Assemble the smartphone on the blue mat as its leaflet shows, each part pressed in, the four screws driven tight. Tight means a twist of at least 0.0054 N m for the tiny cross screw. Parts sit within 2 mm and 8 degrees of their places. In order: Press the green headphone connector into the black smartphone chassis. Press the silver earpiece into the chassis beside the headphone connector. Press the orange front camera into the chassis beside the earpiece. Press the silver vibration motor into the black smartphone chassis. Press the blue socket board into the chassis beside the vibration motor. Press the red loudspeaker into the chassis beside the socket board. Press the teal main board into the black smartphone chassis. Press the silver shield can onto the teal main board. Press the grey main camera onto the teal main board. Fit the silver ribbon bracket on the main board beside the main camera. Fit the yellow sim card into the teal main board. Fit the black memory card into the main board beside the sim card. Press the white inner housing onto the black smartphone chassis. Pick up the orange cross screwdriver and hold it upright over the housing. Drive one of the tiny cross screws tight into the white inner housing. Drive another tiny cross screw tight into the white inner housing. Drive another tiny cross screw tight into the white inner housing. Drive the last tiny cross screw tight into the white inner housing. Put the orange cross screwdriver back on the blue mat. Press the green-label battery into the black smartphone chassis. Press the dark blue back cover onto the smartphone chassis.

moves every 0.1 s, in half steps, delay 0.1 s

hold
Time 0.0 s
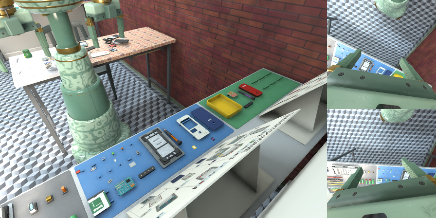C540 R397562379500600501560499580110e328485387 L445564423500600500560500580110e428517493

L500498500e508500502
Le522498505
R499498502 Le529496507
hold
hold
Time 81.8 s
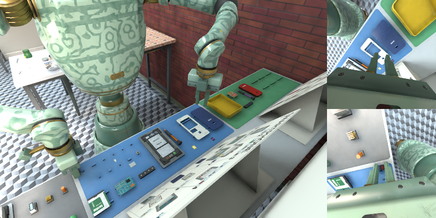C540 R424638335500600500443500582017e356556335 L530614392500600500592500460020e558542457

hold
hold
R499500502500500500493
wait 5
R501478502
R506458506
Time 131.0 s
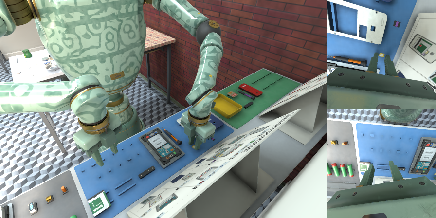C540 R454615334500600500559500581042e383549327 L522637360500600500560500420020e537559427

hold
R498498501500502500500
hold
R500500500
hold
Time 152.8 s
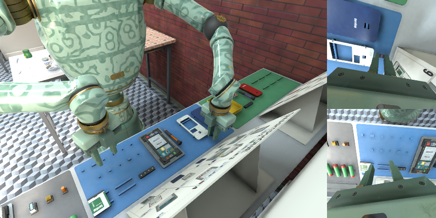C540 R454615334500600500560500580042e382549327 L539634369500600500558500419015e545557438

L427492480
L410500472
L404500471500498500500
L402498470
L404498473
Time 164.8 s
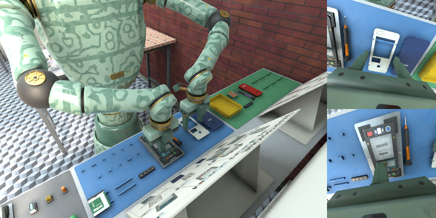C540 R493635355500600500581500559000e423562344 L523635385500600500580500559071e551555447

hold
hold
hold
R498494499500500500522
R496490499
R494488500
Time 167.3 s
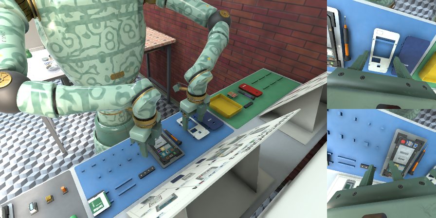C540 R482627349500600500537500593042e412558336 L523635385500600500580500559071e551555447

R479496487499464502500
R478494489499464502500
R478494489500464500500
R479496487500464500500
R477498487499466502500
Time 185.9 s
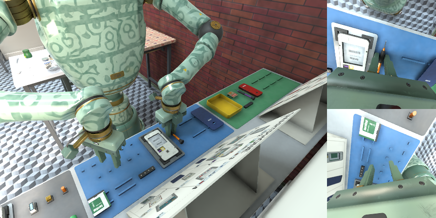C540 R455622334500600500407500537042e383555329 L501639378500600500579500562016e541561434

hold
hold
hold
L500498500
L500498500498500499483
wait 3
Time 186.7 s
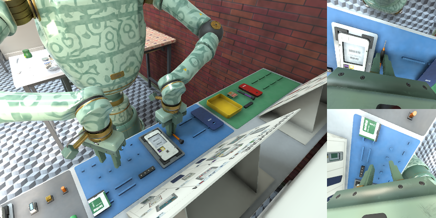C540 R455622334500600500407500537042e383555329 L501639377500600500579500562009e541561434

hold
hold
R499478502 L499476502
R501456502 L499452502
R508438507 L500428500
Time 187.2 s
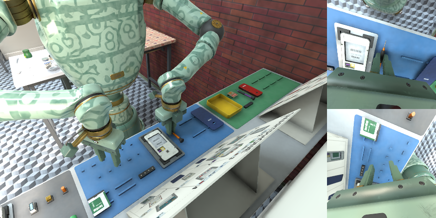C540 R455619334500600500407500537042e383554329 L501636377500600499579501562009e541560434

R519430514 L499420498498502499500
R537432528 L501436490480516502500
R554438542 L501460484461530505500
R566442552 L499474483450538506500
R568444552 L498480480446542506500
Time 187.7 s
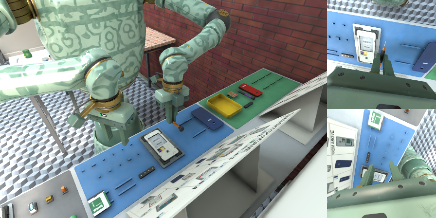C540 R464602341500600500407500537042e391545326 L501620375496598481587513548009e548553439

R566446550 L496482480444542506500
R564448549 L495482482441542507500
R564450549 L495482482441544507500
R563452548 L495480484443544508500
R554464542 L492482485443544508500
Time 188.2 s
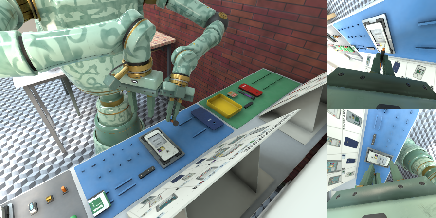C540 R482588354500600500407500537042e412535329 L499615370473576441595532498009e553559460

R544478534 L489482488443542508500e512478522
R530490524 L488484490450538508500
R521496515 L493486489456532505500
R512500508 L499486489457528504500e510430432
R505500504 L499484491453532504500e497464441
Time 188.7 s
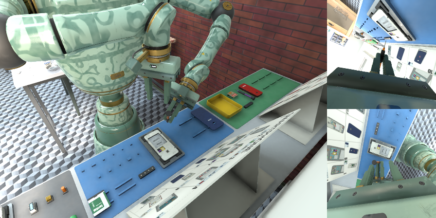C540 R492584361500600500407500537042e424531334 L497611366446541426584526453009e556549461

L490484497448540505500
L488484498446544506500
L486484498450540508500
L481486488469524505500
L476488476
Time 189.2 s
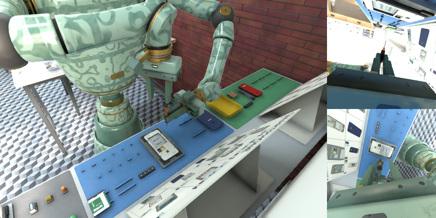C540 R492584362500600500407500537042e425531335 L495607365421506440561501421009e553549447

R499498502 L474492475
L478496483
L488498492
hold
hold
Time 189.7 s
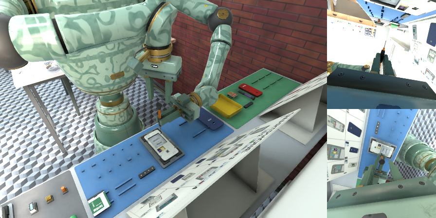C540 R492584362500600500407500537042e425531335 L490606361420505440560500420009e550551442

R498518501
R498536499
R500536500
R500524500
R499512502
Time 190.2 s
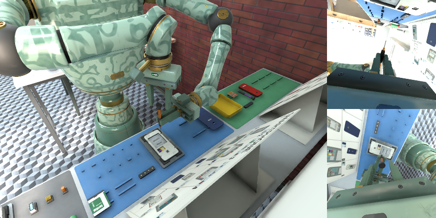C540 R492590362500600500407500537042e425535335 L490606361420505440560500420009e550551442

hold
hold
R500500500
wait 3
R498512499
R497524497500500500460
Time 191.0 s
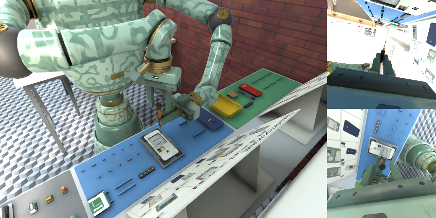C540 R492591362500600500407500537042e425536335 L490606361420505440560500420009e550551442

R497518497500500500460
R498506499500500500470
hold
hold
R501502498
hold
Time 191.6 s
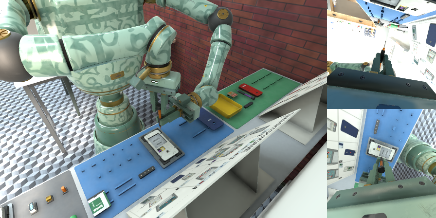C540 R492595361500600500407500537018e424538335 L490606361420505440560500420009e550551442

hold
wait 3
L498498501498502499521
hold
hold
hold
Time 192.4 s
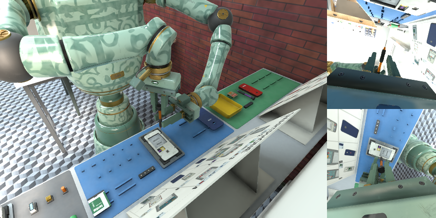C540 R492595361500600500407500537018e424539335 L490606361420505441559500420030e550551442

hold
hold
L503498503
L508498507
L510498509
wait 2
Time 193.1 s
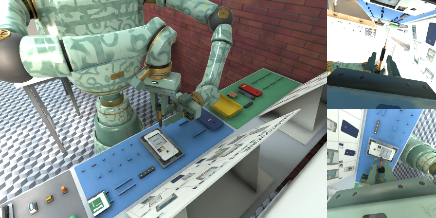C540 R492595361500600500407500537018e424539335 L492606362420505441559500420030e551551443

hold
R496508486 L515500513
R490518470 L534502525500498500486
R486528456 L544512528502494499500
R483534447 L541524523506490495500
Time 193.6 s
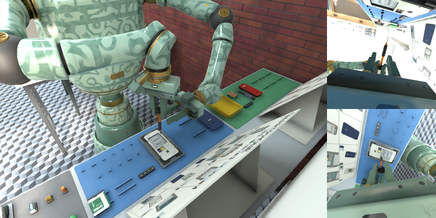C540 R491597358500600500407500537018e422540335 L495606365420505440560500420022e552550446

R479540437e467536492 L530528511511484491500e510504535
R480542435 L519526500516476488500
R483540447 L512528495519474487500
R488534459 L511532493517474486500
R491526474 L511536493517474486500
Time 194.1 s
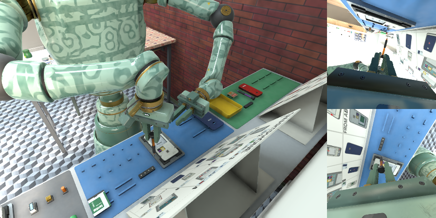C540 R487608342500600500407500537018e415548333 L503613367432519429573502431016e555551454

R493520488 L510538495517472486500
R497510495 L511536497517474486500
L509534497516476488500
R500500500 L509528497514480490500
L509522499511484491500
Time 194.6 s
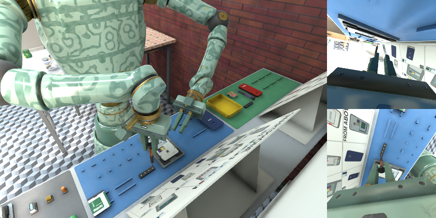C540 R485612338500600500407500537018e413551333 L505623365454537419587501451016e553560463

L506516500508488494500
L504510501505492497500
L504506501502494499500
L502504499501496498500
hold
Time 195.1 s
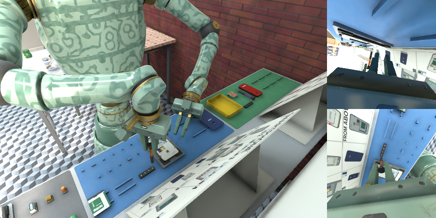C540 R485612338500600500407500537018e413551333 L507627364464545418591500460016e548570471

hold
hold
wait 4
R498500501
R498504501
R498506501
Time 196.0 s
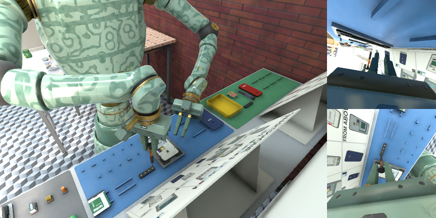C540 R485613338500600500407500537018e413551333 L507628364465545418592500460016e547571471

R498506499
R498506499
hold
hold
R500500500
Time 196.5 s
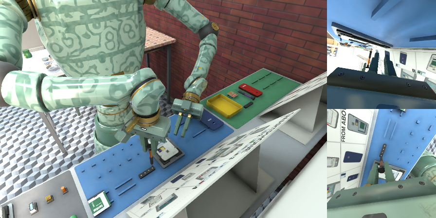C540 R485614338500600500407500537018e413552333 L507627364465545418592500460016e547571471

hold
hold
hold
hold
hold
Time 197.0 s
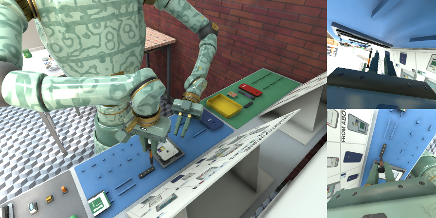C540 R485614338500600500407500537018e413552333 L507627364465545418592500460016e547571471

hold
R498498499
R499500498
hold
hold
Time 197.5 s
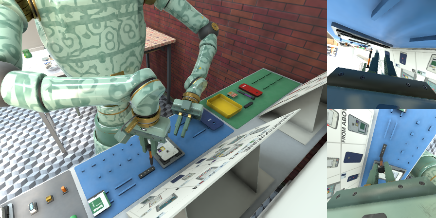C540 R485614338500600500407500537018e413552333 L507627364465545418592500460016e547571471

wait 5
R499498502
R499496502
R500494500
R500492500
R499490502
R499490502
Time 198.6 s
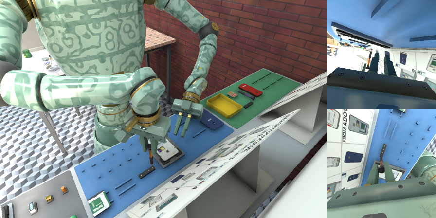C540 R485613338500600500407500537018e413551333 L507627364465545418592500460016e547571471

R499492502
R499494502
hold
R499498502
hold
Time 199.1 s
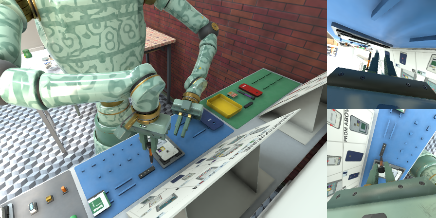C540 R485611338500600500407500537018e413550333 L507627364465545418592500460016e547571471

hold
hold
hold
hold
R508486507 L495500490
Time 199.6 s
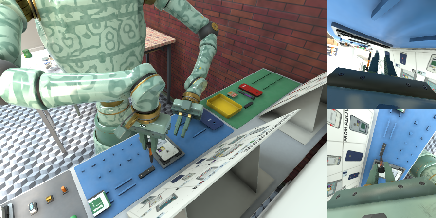C540 R485611338500600500407500537018e413550333 L507627364465545418592500460016e547571471

R518474516502500501500 L491500483
R532480533 L493498483
R548494548 L495498490
R556498557 L497498495
R558498557
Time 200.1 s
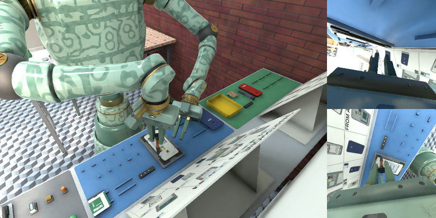C540 R492608345500600501407499537018e420548336 L505627361465545418592500460016e546572468

R549498551
R540500541
R526506525
R513512512500500500500
hold
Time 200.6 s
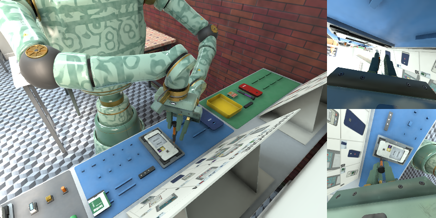C540 R504609357499600501407499537018e433548344 L505627361465545418592500460016e546572468

R499504502
R499500502
hold
hold
hold
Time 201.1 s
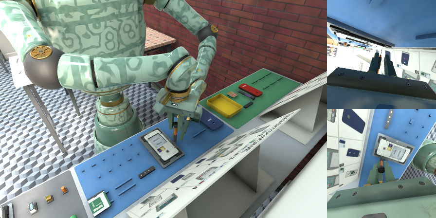C540 R504610357499600501407499537018e433549345 L505627361465545418592500460016e546572468

hold
hold
hold
hold
R498502499
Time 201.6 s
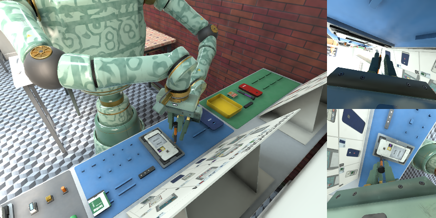C540 R504610357499600501407499537018e433549345 L505627361465545418592500460016e546572468

R498504499
R498504501
R499504502
R500504500
R500504500
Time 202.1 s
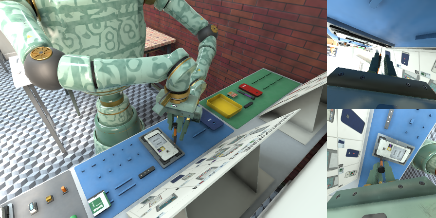C540 R504611357499600501407499537018e433550345 L505627361465545418592500460016e546572468

R499504502
R500498500
hold
R498500499
R498500501
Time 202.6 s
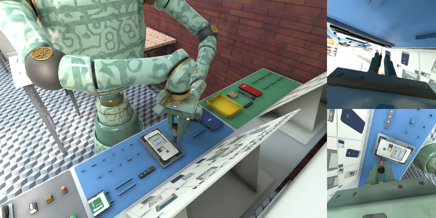C540 R505611357499600501407499537018e433550345 L505627361465545418592500460016e546572468

hold
hold
hold
L494498492
R499502502 L489498482
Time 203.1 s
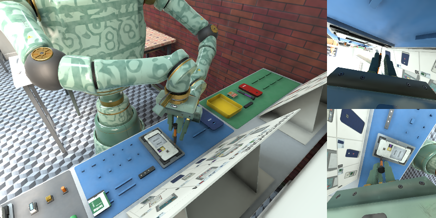C540 R504611357499600501407499537018e433550345 L505627360465545418592500460016e546572468

R500504500 L489498480
L490498484
L492498493
L492500500
L491500495
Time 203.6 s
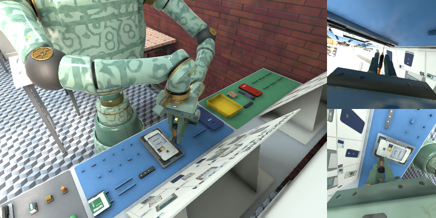C540 R504611357499600501407499537018e433550345 L503627357465545418592500460016e544575465

L491500487
L489500480
L486498477
L486498477
R499504502 L488498478
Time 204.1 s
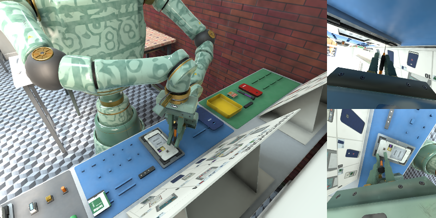C540 R504611357499600501407499537018e433550345 L500627352465545418592500460017e542576462

L487498479
L491498483
L500498487
L509498492
L512500502
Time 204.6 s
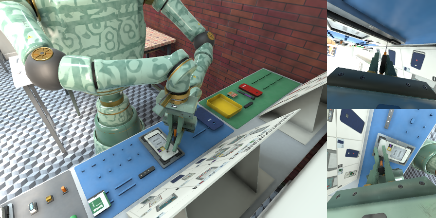C540 R504612357499600501407499537018e433550345 L499627348464545418592500460016e540577457

L511500512
L510500522
L511500524
L511500524
L509500524
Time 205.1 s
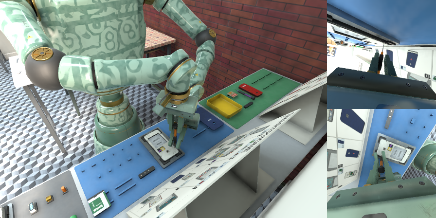C540 R504612357500600500407499537018e433550345 L502627352465545418592500460016e543575460

L510500522
L507498519
L498498514
L489500507
L489502496
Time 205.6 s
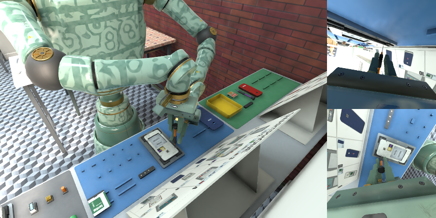C540 R504612357499600500407499537018e433550345 L503627357465545418592500460016e544574465

L490498486
L489498480
R500504500 L488500478
L489500476
L488500478
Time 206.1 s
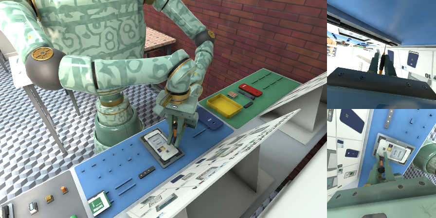C540 R504612357499600501407499537018e433550345 L500627352465545418592500460017e542576462

L489498480
R498504499 L491498483
L498498487
L508500494
L513500504
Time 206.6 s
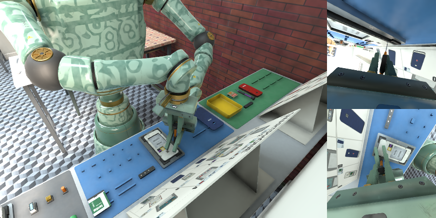C540 R504612357500600501407499537018e433550345 L499627348464545418592500460016e540577457

L511500512
L509500519
L511498524
L511498524
L511500524
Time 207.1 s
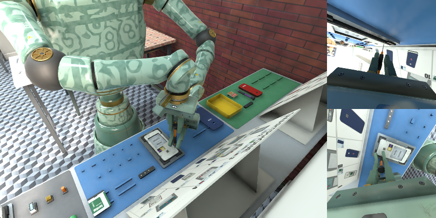C540 R504612357500600501407499537018e433550345 L502627352465545418592500460016e543575460

L510500522
L507500517
L498500512
L489500507
L486500498
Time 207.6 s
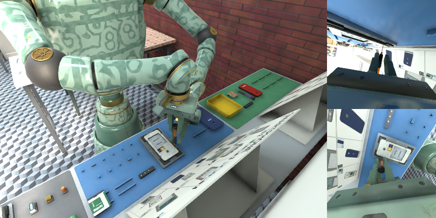C540 R504612357499600501407499537018e433550345 L503627357465545418592500460016e544574465

L490498486
L489500480
R500504500 L488500478
L489498476
L489498476
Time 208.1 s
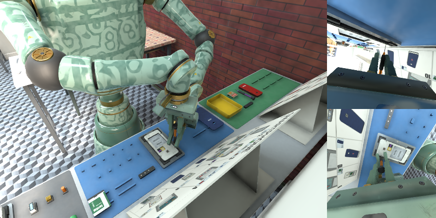C540 R504612357499600501407499537018e433550345 L500627352465545418592500460016e542576462

L488498478
L491500483
L500500487
L510500495
L514498502
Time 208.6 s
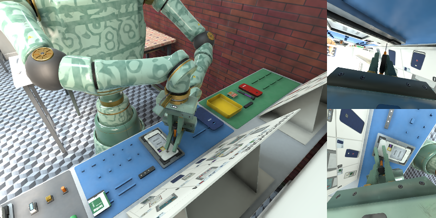C540 R504612357499600501407499537018e433550345 L499627348464545418592500460016e540577457

L511500512
L511500520
L511500524
hold
L503500505
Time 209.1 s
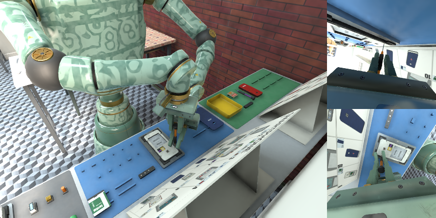C540 R505612357500600501407499537017e433550345 L502627352465545418592500460016e543575460

hold
hold
L505498512
L508498521
L510500522
L505500516
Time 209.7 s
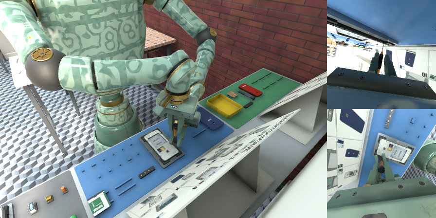C540 R504612357500600501407499537017e433550345 L503627354465545418592500460016e544574462

L496500511
L489500509
L488500498
L490498486
L487498479
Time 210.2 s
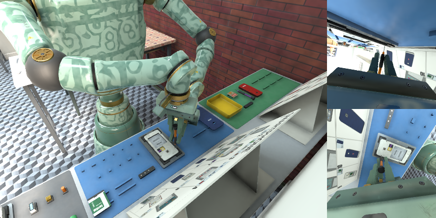C540 R504612357499600501407499537017e433551345 L502627356465545418592500460016e543575465

L488500478
L488498478
L488498478
L487498479
L491500483
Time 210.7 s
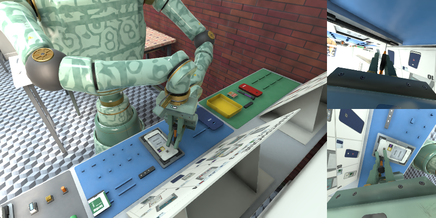C540 R504612357499600501407499537017e433550345 L499627350465545418592500460016e541577460

L497500489
L504498495
L504498499
hold
hold
